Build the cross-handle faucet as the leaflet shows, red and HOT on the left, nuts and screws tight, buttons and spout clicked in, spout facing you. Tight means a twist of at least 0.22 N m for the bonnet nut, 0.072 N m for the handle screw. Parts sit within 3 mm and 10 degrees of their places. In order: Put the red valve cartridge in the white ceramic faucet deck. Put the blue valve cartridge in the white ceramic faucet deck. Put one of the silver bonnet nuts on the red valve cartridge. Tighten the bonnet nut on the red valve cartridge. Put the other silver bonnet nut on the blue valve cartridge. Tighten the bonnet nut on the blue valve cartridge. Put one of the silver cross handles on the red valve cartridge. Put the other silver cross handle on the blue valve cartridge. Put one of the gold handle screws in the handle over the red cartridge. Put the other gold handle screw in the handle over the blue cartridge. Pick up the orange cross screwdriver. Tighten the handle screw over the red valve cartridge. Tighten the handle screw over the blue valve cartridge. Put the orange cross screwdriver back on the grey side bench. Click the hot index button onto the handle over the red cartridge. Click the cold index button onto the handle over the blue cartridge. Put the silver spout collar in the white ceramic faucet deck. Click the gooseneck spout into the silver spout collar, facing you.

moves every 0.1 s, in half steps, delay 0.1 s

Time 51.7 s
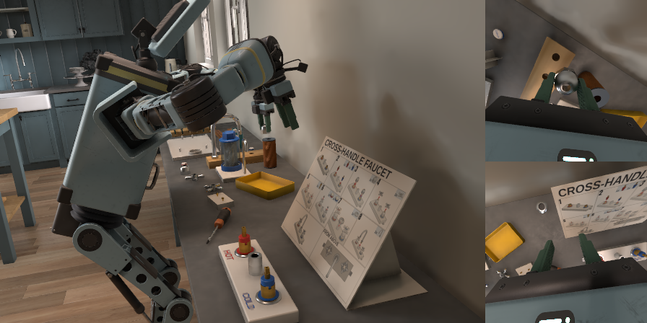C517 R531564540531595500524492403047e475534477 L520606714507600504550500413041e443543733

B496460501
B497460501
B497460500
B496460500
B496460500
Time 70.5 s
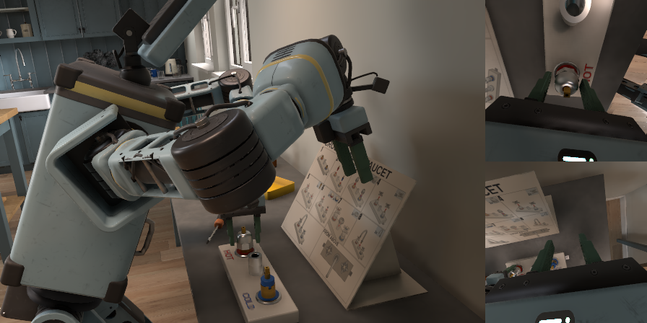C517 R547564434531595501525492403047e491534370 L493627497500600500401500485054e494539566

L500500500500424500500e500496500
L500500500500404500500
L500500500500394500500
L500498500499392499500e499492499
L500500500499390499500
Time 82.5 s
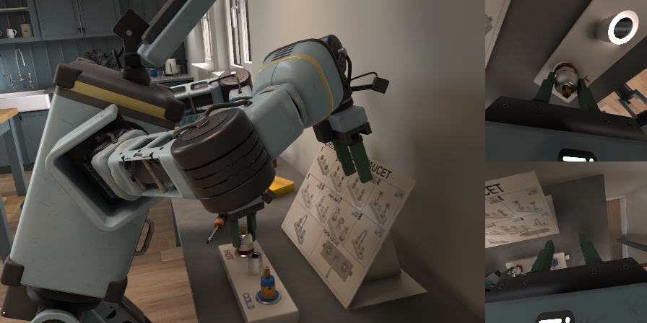C517 R547564434531595501525492403047e491534370 L492627497499600500421499439041e494539566

hold
hold
L503500497501502499521
hold
L501500499
hold
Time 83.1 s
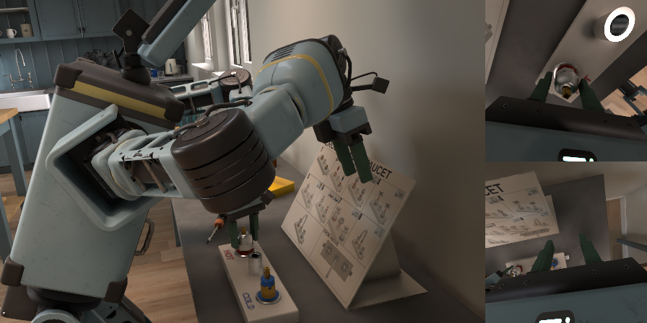C517 R547564434531595501525492403047e491534370 L493627497500600500419500441062e494539566

hold
hold
hold
L500476500
L500450500
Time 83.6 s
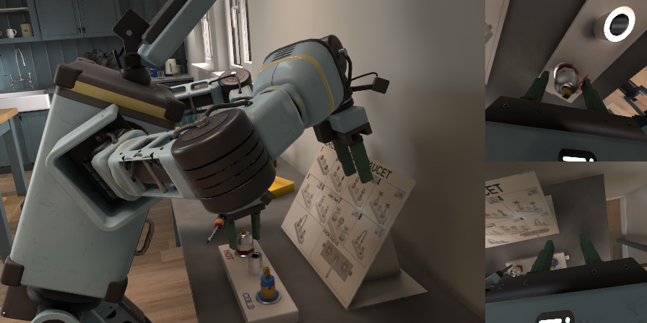C517 R547564434531595501525492403047e491534370 L492625497500600500419500441062e493538566

L501436501
L498428504
Re500502500 L494412520500492500500e480442532
L487400539500482500500e470432550
L479404563500474500500e460438575
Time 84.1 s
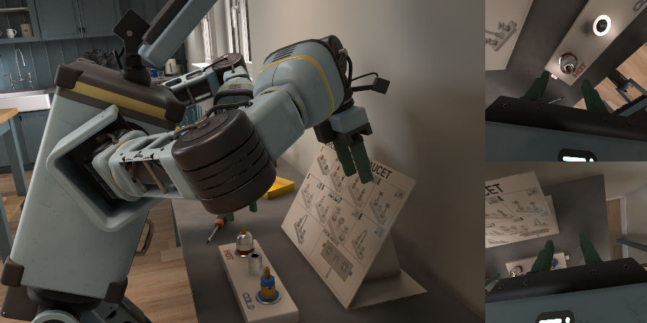C517 R547564434531595501525492403047e491534370 L491603501501600500423500436062e489524574

L473418585500468500500e450446590
L468436601500464503500e440458602
L466446608500462503500e429468609
L465456612501464501500e421482609
L463464616501464501504e408492610
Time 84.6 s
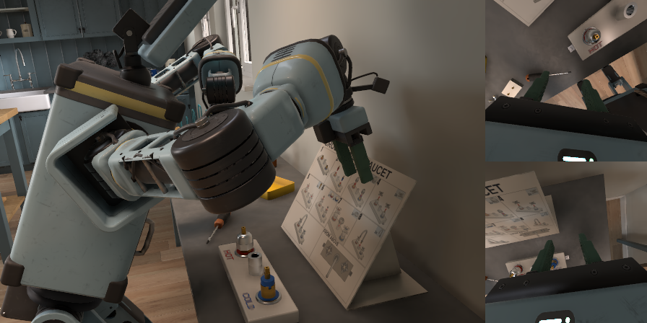C517 R547564434531595501525492403047e491534370 L482585528500600500448500415062e471513602

L462472617501464501500e397504609
L462476620501464501500e386518606
L462482620501464501500
L462486620501464501500e379564590
L463488622501464501500
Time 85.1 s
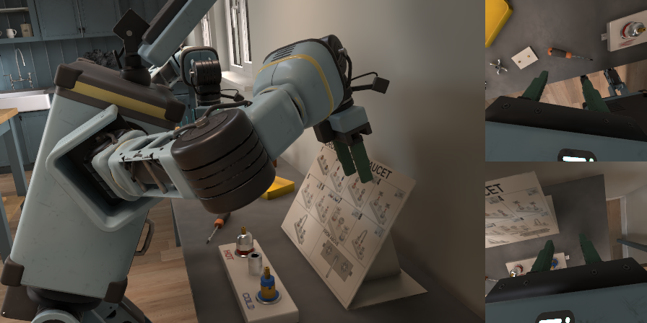C517 R547564434531595501525492403047e491534370 L472579561500600499479499402066e439521630

L463492622501464501500
L460496622501466501500
L460498622503466500500
L462500620503464500500
L463502622501464501500
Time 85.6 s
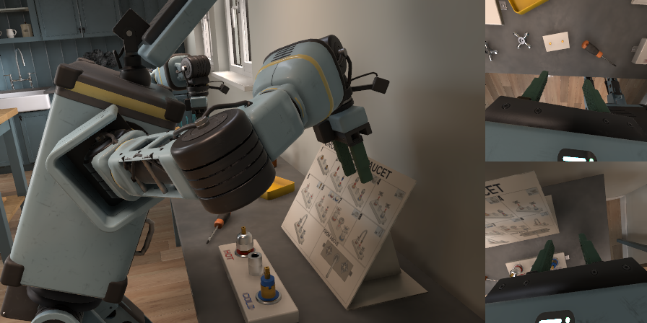C517 R547564434531595501525492403047e491534370 L461577593501600499512499401066e404544640

L461506623501466501500
L461510623501466501500
L462514620501466501500e423532479
L462516620501466501500e429506476
Re497494500 L460520622501464501500e436488475
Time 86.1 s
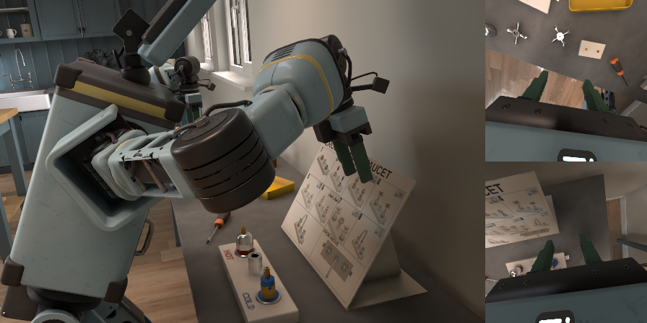C517 R547564434531595501525492403047e491534370 L451580626501600499543498410066e381556635

Re501506501 L463524622501464501500e444474478
L462528620501466501500e456462479
L462530620503466500500e472464485
L463538619504466502500
L464546618503466500500
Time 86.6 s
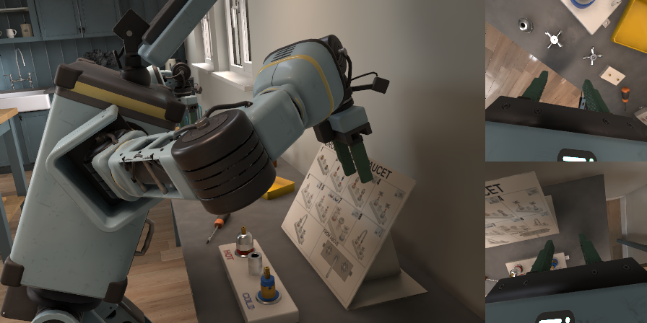C517 R547564434531595501525492403047e491534370 L440587658500600499569499428066e371548630

L465556612503466500500
L465564609501466501500
L468576598501466501500e526506514
L471590587503470503500e531512515
L478602570504478502500e531512515
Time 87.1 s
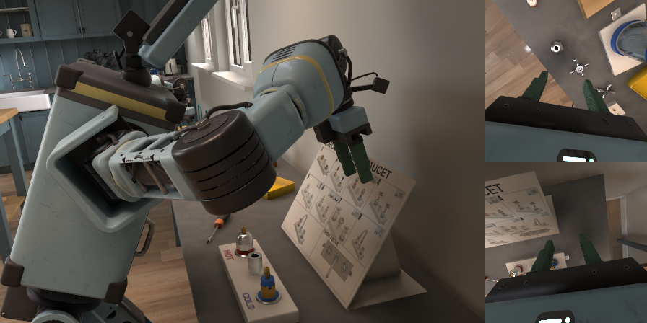C517 R547565434531595501525492403047e491535370 L431606685500600499588499453066e376549633

L482604552503484500500e529510514
L488588528
L495562513
L496534504
hold
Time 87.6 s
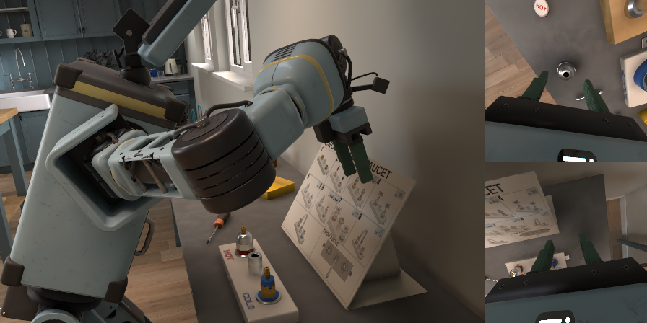C517 R547564434531595501525492403047e491534370 L429625693500600499591499459066e382551636

L499502501
hold
L500502500501496501500
L500508497501476501500
L502516496500452500500
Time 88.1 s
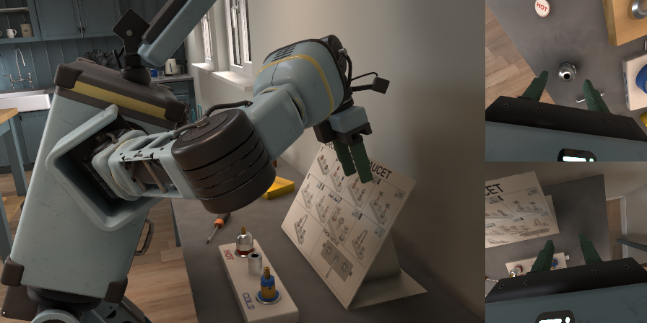C517 R547564434531595501525492403047e491534370 L429626692500600500594500466066e382551636

L502524496500434500500
L499530496500426500500
L499532496501444499500
L500532497501468499500
L501536499500486500500
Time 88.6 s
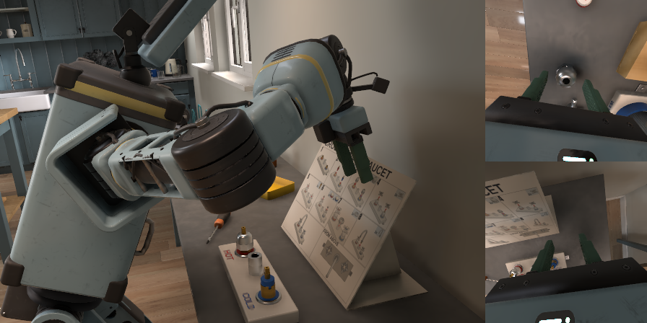C517 R547564434531595501525492403047e491534370 L429634691500600500598500518066e384551636

L501536501
L500524500
L500508500500500500460
L500500500500500500460
L500500500500500500460
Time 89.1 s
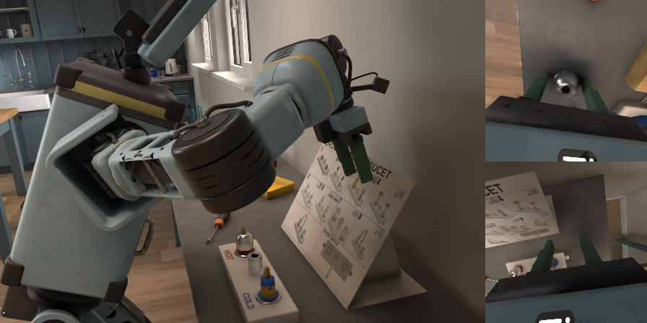C517 R547564434531595501525492403047e491534370 L429639691500600500598500520049e386552637

L500500500500500500460
L500500500500500500490
L500500500500500500490
L500500500500500500490
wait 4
L500474500e485502495
L502442496e472498490
L503412486500496500500e462492486
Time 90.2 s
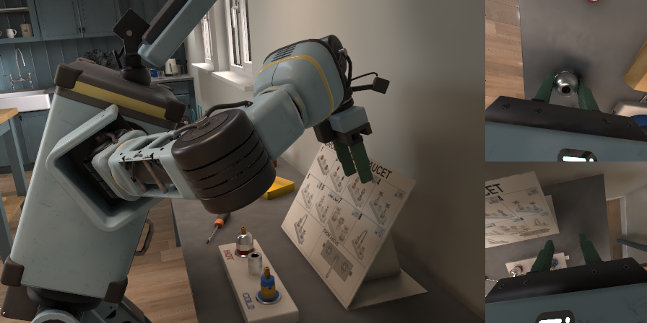C517 R547564434531595500525492403047e491534370 L429635691500600500598500520041e383552636

L508392473500490500500
L514388457500482500500
L519394441499476501500
L524406426499472501500
L529418413500470500500e474500486
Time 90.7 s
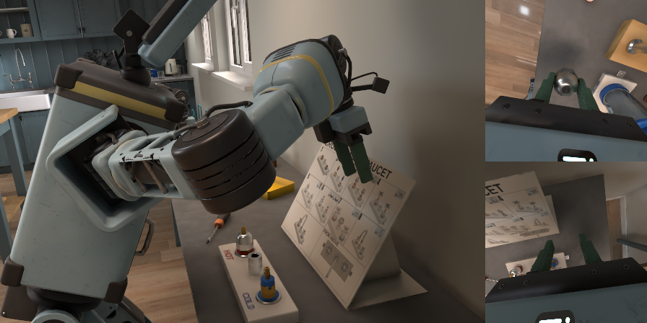C517 R547564434531595500525492403047e491534370 L433607680500600501594500534041e373547631

L533428404499468499500
L535436397497468500500
L537446390497468500500
L540452387497466500500e507502505
L538460385497466500500e521504511
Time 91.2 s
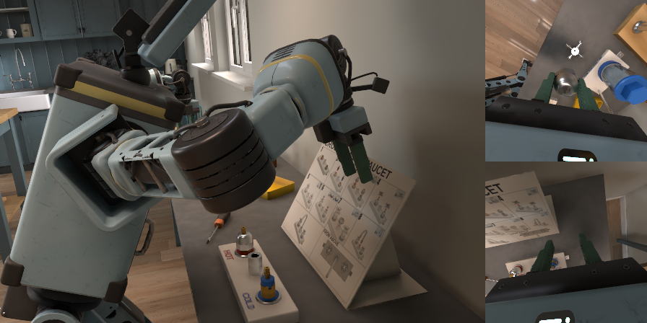C517 R547564434531595500525492403047e491534370 L442589653500600501579499561041e370547630

L540464384497468500500e528500515
L541470383497468500500e542502521
L540474381497468500500
L541476380497468500500
L540478378499466501500
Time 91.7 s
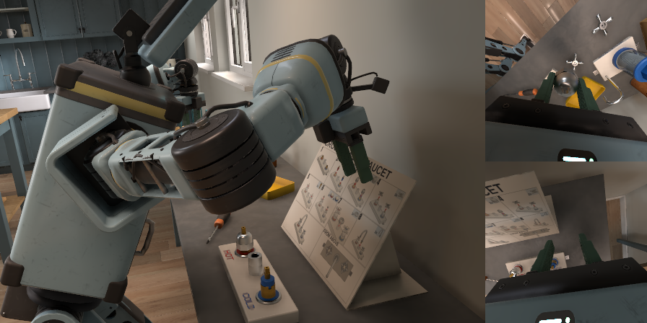C517 R547564434531595500525492403047e491534370 L453580621500600501557499582041e383548636

L540482378499466501500
L543484378497468500500
L541486377497468500500e644498517
L540488376497468500500e657492499
L540488376497468500500e662482481
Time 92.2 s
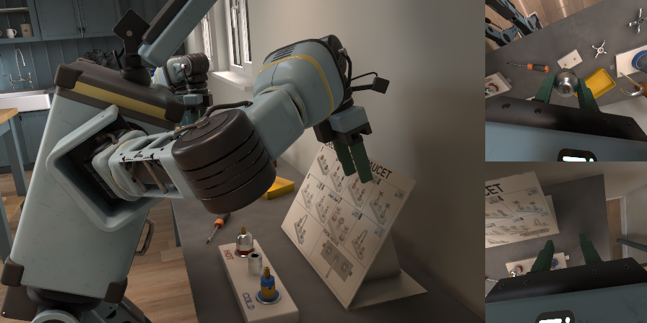C517 R547564434531595500525492403047e491534370 L464575589500600501529499596041e419547641

L540490376499468501500e663474464
L540492376499468501500e655466446
L539494377499468501500e637452433
L539492377497468500500e622448420
L539494377497466500500e611454411
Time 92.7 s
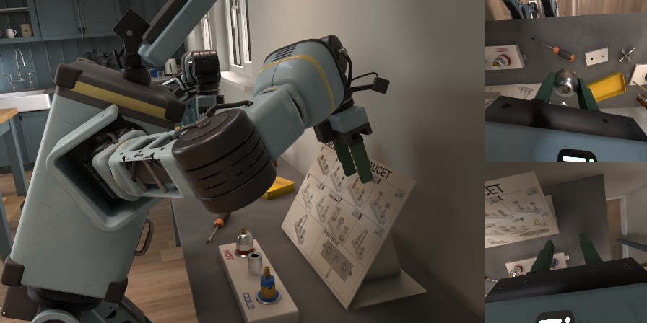C517 R547564434531595500525492403047e491534370 L475573556500600501499499600041e459536625

L540496376499466499500e603458399
L540498376500466500500e590464394
L540498376499466501500
L539498377497466500500
L539500377499466499500
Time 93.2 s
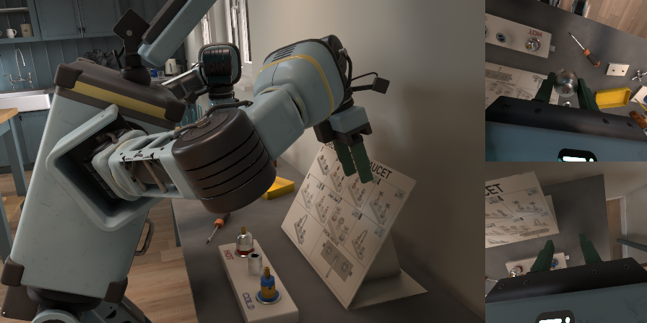C517 R547564434531595500525492403047e491534370 L486571523500600501467499594041e482527595

L539500377499464499500
L537500378497462500500
L535500385497464500500
L529502411499472499500
L519502438499482499500
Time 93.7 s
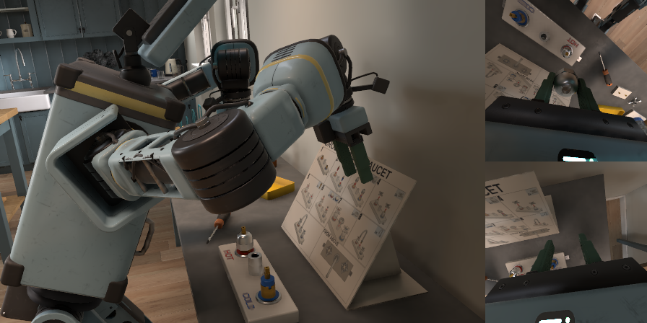C517 R547564434531595500525492403047e491534370 L496571492500600501438499579041e489522566

L510502469
hold
L500500497
hold
hold
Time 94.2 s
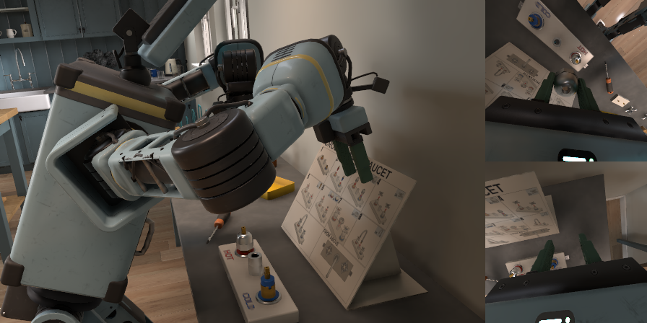C517 R547564434531595500525492403047e491534370 L498571486501600500434500575041e490522562

L500500500 B500497500
B499491500
B498484500
B498478500
B498474500
